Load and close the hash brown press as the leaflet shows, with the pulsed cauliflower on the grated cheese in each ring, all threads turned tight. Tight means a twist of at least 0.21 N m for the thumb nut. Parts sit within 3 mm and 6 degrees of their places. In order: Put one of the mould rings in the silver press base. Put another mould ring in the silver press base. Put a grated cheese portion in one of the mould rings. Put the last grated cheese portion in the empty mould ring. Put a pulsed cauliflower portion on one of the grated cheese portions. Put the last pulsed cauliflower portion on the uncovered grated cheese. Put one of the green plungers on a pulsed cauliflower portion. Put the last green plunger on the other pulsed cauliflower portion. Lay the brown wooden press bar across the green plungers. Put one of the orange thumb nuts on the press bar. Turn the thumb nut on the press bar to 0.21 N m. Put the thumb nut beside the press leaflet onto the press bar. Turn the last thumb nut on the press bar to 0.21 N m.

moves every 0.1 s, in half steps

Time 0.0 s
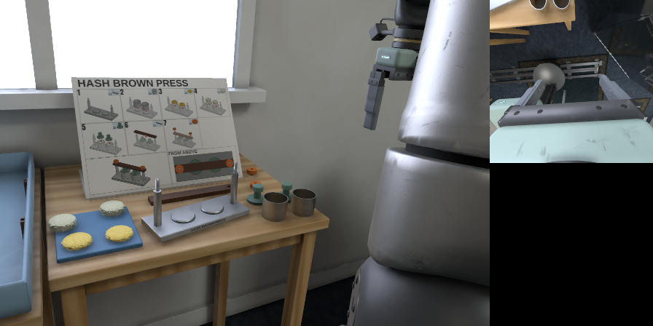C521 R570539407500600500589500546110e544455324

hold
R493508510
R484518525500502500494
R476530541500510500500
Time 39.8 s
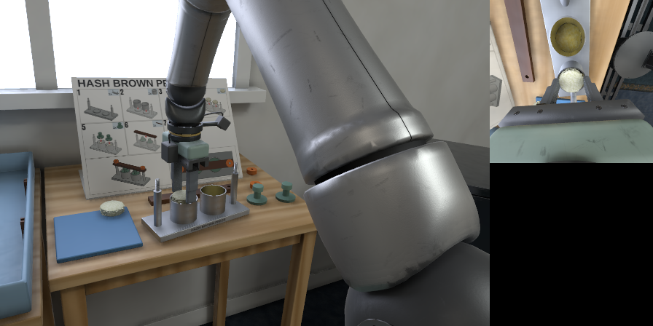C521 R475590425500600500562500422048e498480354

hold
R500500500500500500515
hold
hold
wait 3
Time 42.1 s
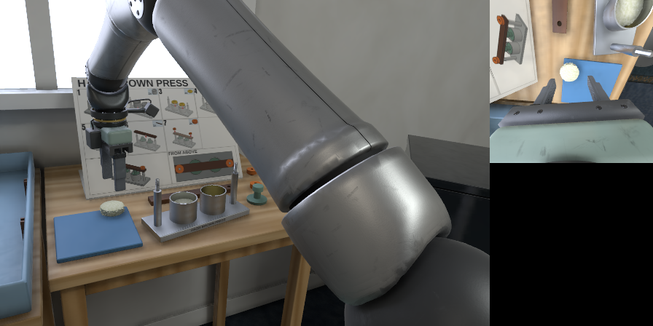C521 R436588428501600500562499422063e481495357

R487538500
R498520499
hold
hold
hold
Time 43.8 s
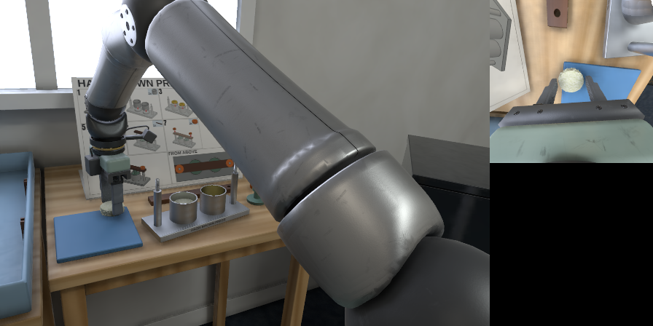C521 R435601428500600500562500422056e478502360

R500500500500500500497
hold
R500500500500500500497
hold
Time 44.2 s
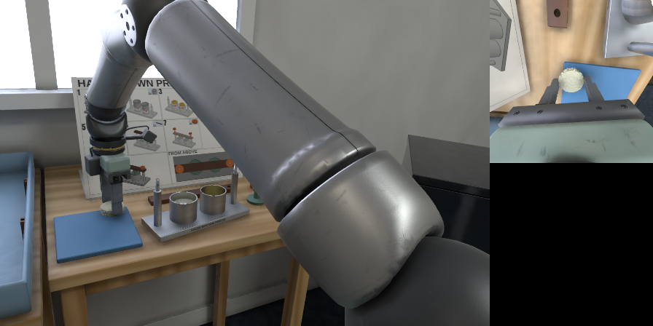C521 R435601428500600500562500422050e478502360

R500500500500500500497
hold
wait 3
R508478502
R518458503
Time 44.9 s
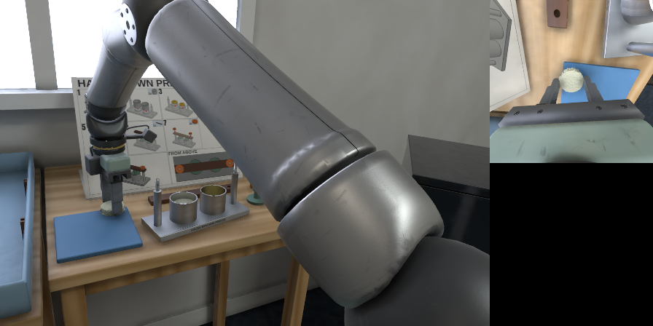C521 R436600429500600500562500422048e479501360

R546446507
R572448509
R592454512
R596462514
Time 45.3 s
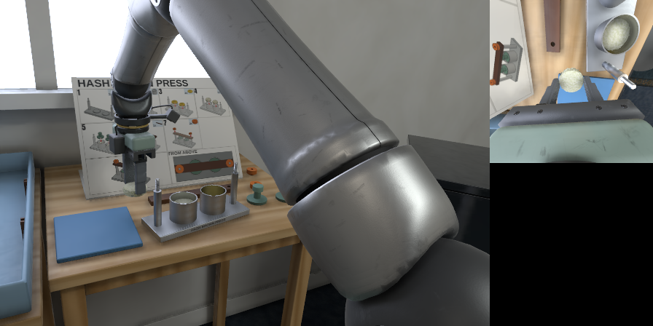C521 R450588431500600500562500422048e487491358

R598470514
R600474515
R600480515
R600486515
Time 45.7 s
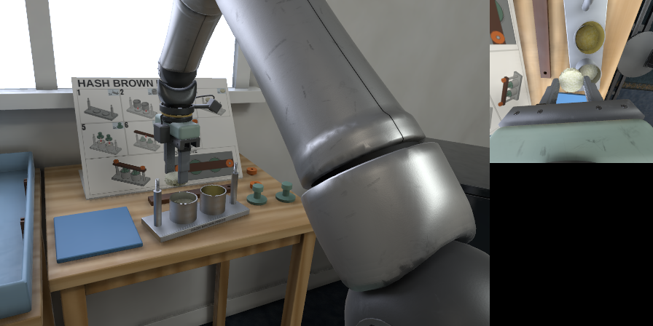C521 R472583434500600500562500422048e498483358

R592494512
R580502511
R550512508
R522518502
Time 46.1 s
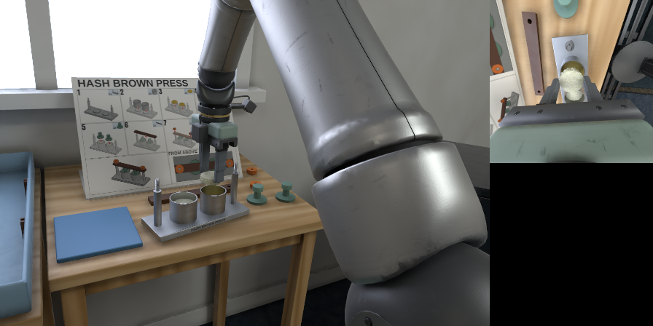C521 R489583437500600500562500422048e506480359

R506516500
hold
hold
hold
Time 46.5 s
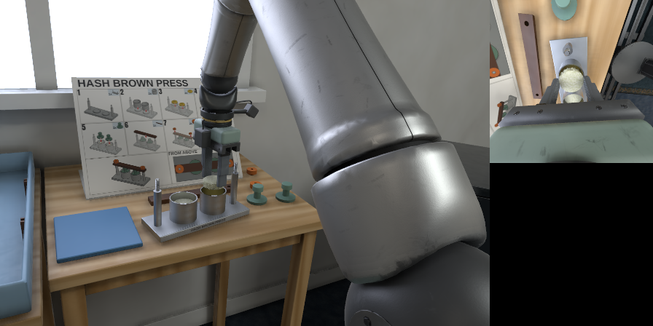C521 R490585437500600500562500422048e506481360

R500510500
R498520501
R498522501
R500520500
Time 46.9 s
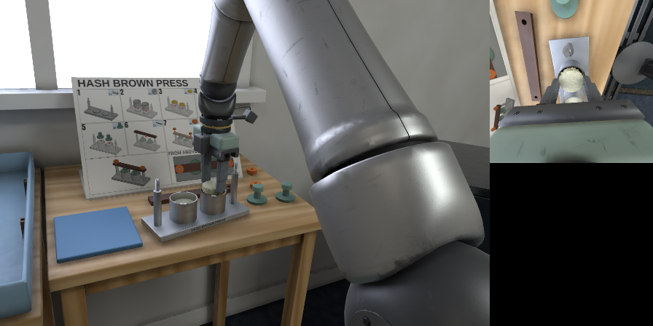C521 R489589437500600500562500422048e505483361

hold
R500504500
hold
hold
R500500500500500500514
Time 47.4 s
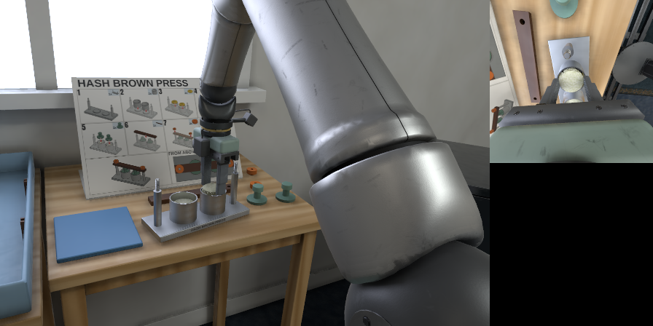C521 R489590437500600500562500422048e505483362

hold
hold
hold
hold
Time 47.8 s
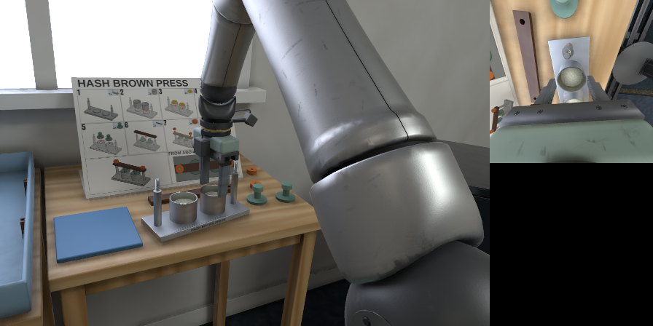C521 R489590437500600500562500422062e505483362

hold
R507484506
R517468513500500500497
R540466533
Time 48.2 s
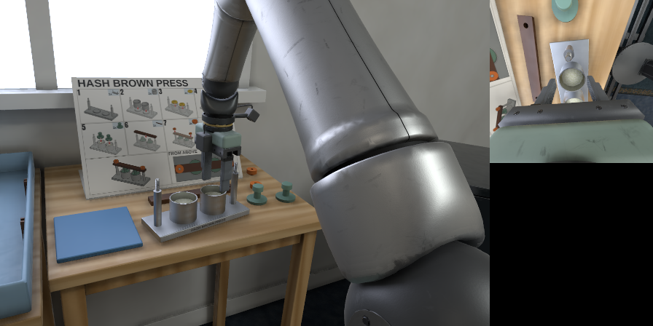C521 R491586438500600500562500422059e506482362

R563476550500500500497
R576486560
R579494563500502500497
R576506560
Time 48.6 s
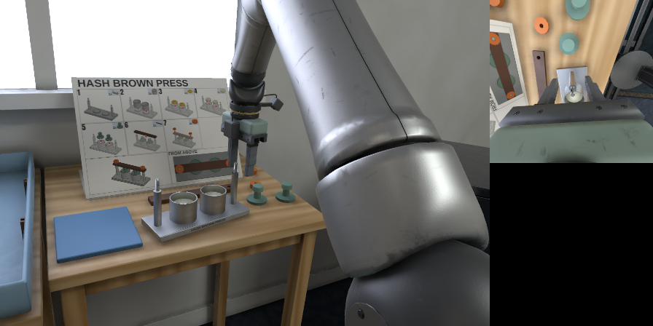C521 R507583451500600500562500421053e513487369

R566514553500500500497
R542522533
R518526516502500501497
R505516504
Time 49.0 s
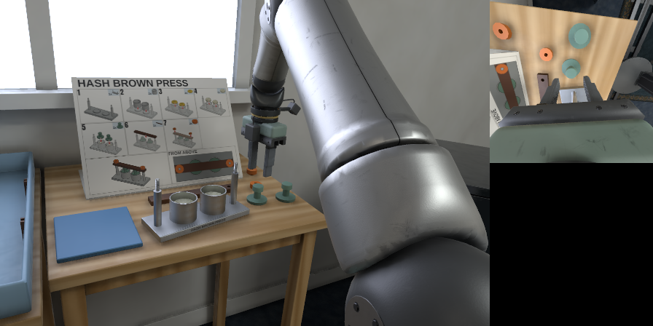C521 R516587459500600500562500421047e518494375

R502506501500500500497
hold
hold
R500512500
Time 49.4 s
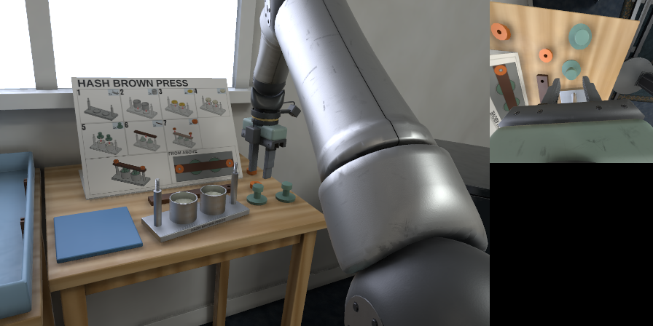C521 R517588459500600500562500421044e518494375

R500526500
R500540500
R500544500
R500538500
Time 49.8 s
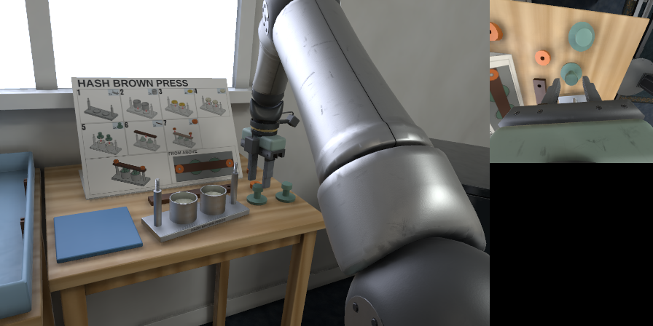C521 R517596459500600500562500421044e518498377

R500524500
R500510500
hold
hold
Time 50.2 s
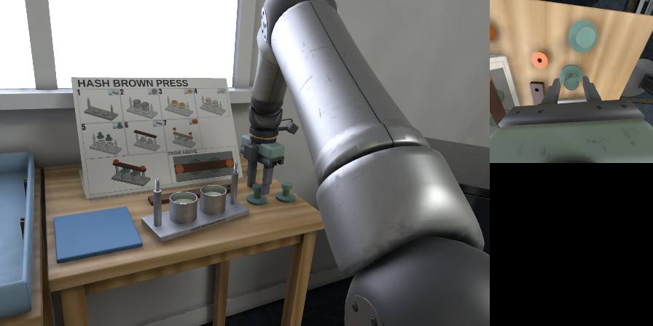C521 R517599459500600500562500421044e518499378

R501500498500500500460
R500500500500500500460
R500500500500500500460
R500500500500500500490
R500500500500500500490
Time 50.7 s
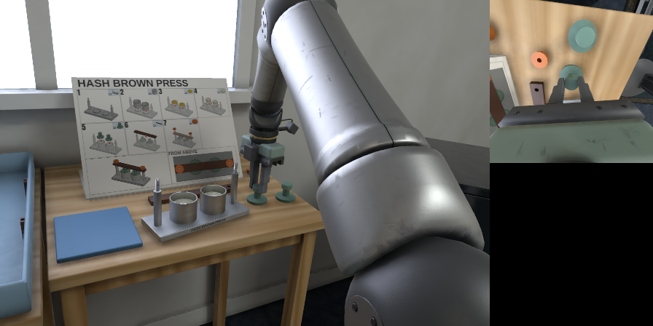C521 R517599459500600500562500421026e518499378

R500500500500500500490
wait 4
R500478500
R500454500
R500428500
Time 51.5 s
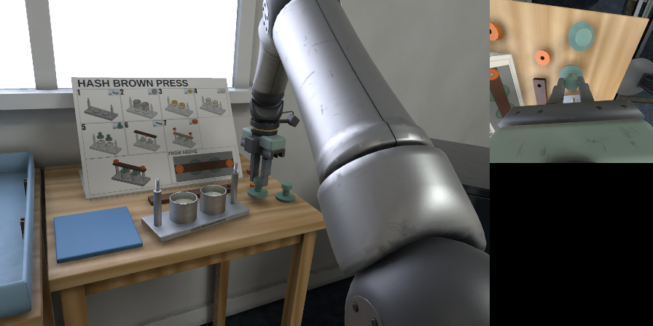C521 R517592459500600500562500421026e518497377

R498412499
R490404491
R480404484
R464414473
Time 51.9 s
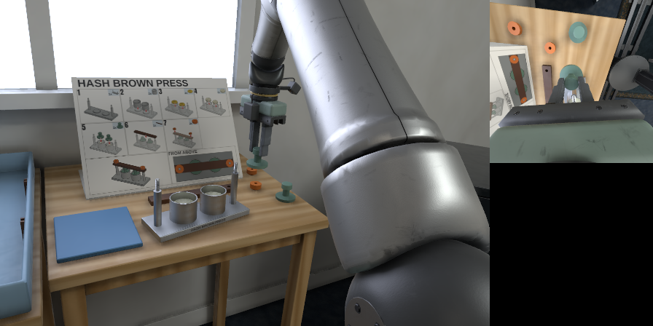C521 R513571456500600500562500421026e518488370

R451430463
R437454450
R430478442
R430510442
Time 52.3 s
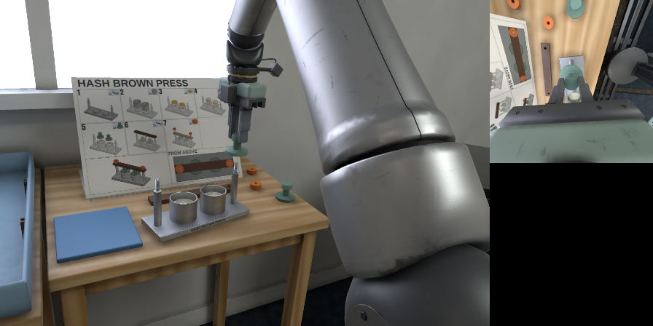C521 R501563446500600500562500421026e513478360

R434538447
R451560461
R467568476
R484558489
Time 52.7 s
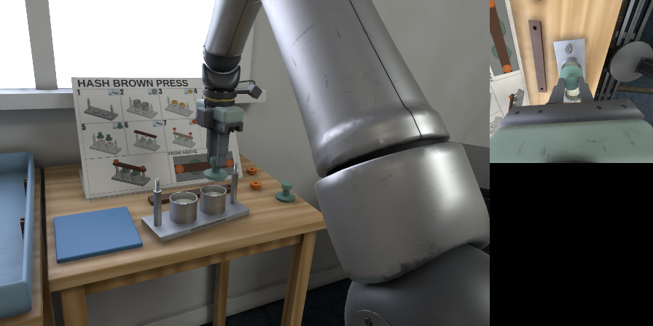C521 R490576437500600500562500421026e507478357

R493540496
R498520499
hold
hold
hold
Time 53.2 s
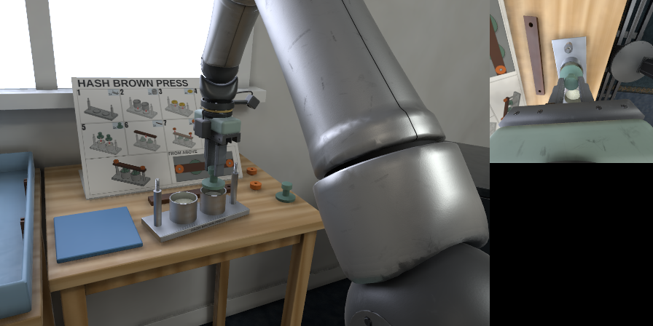C521 R490580437500600500562500421026e506479359

R500506500
R500512500
R500516500
R501516498
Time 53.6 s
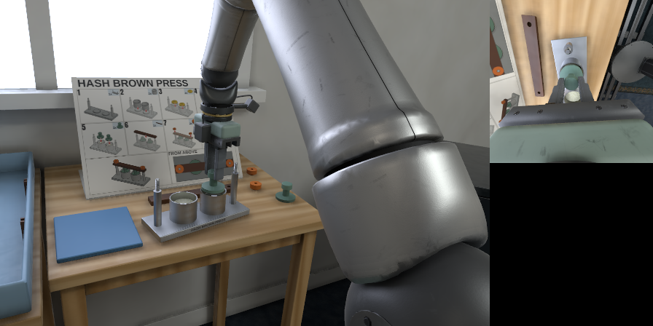C521 R490583437500600500562500421026e506480359

R498514499
R496512501
R496510501
R498508499
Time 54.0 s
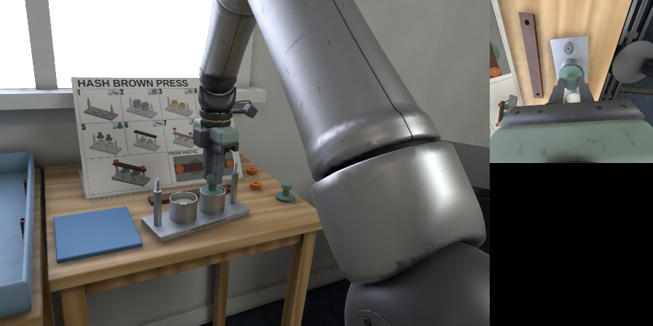C521 R489585437500600500562500421026e505481360

R500506500
R502506501
hold
R502502499
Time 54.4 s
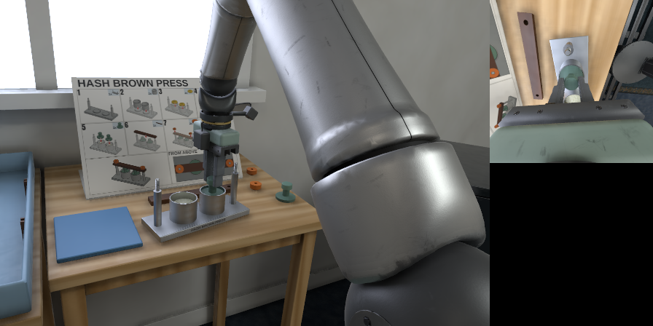C521 R489586437500600500562500421026e505482361

hold
R500500500
R500500500500500500516
hold
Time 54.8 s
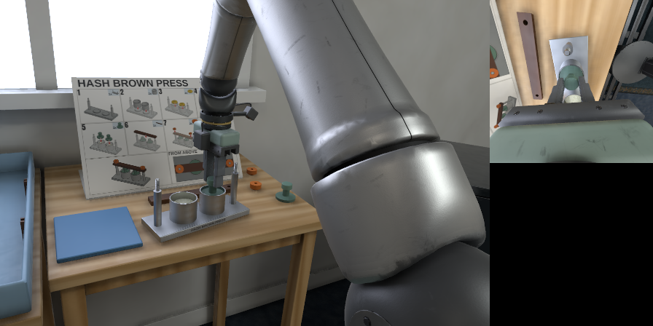C521 R489586437500600500562500421042e505482361

hold
hold
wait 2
R503478503
R510454507
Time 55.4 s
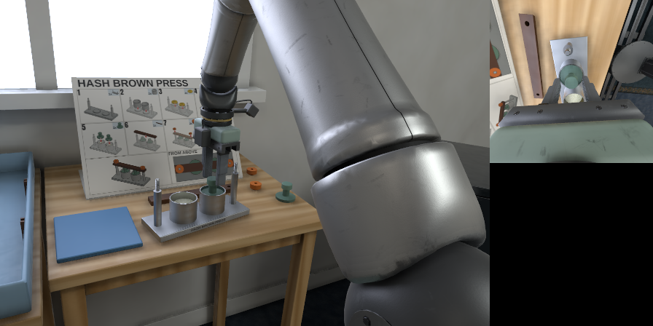C521 R490583437500600500562500421042e506481360

R536446521
R561452534
R580470548
R585490552
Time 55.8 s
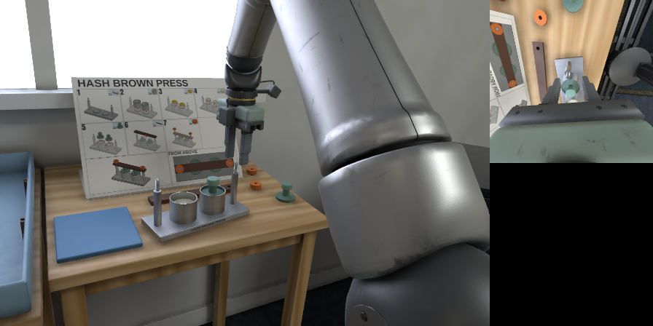C521 R504574445500600500562500421042e512480362

R589508553
R589514553
R587522553
R585530552
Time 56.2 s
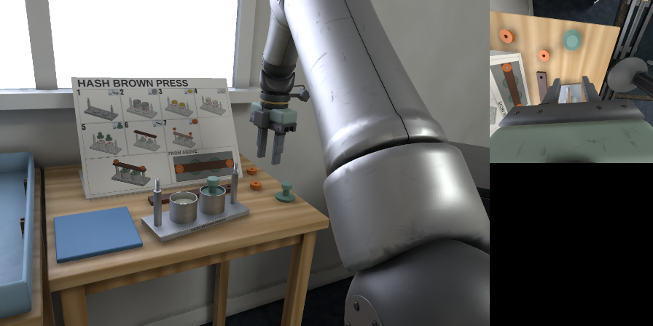C521 R523578457500600500562500421042e520488371

R578536548
R567538541
R543538525
R519532512
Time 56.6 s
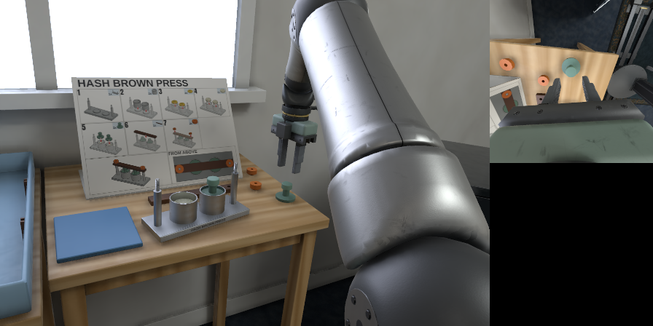C521 R535586465500600499562500421042e528498379

R505518506
hold
hold
hold
R500512500
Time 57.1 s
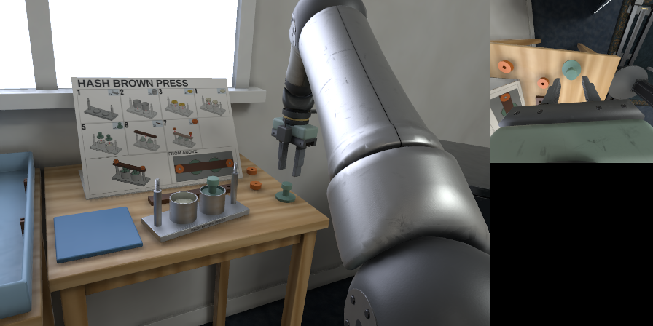C521 R536588465500600500562500421042e528500380

R500526500
R500540500
R501544498
R501536498
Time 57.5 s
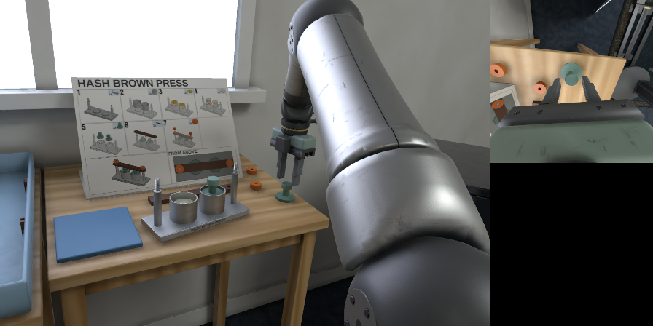C521 R536596465500600500562500421042e528503382

R500524500
R500512500
hold
hold
